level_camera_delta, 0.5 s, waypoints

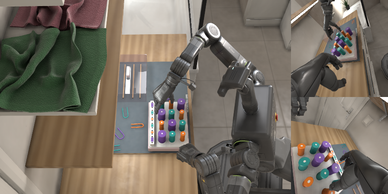R 46 1342 831, 1 100 -3, -78 -1 -62, 55, tips 15 -2 125, 15 94 126, 6 44 74, -10 40 66, -21 40 59. L 143 1325 558, -2 100 1, 49 2 -87, 36, tips 15 -21 124, 24 -72 125, 6 -72 126, -10 -40 66, -21 -39 59. Base. Camera 2328, -3 83 55, 100 3 0

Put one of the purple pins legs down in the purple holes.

R506507579498514498488t500508495i500491492m501500500r499500500l500500501 L500500500500500500501t500500500i500500500m500500500r500500500l500500499 B500500500
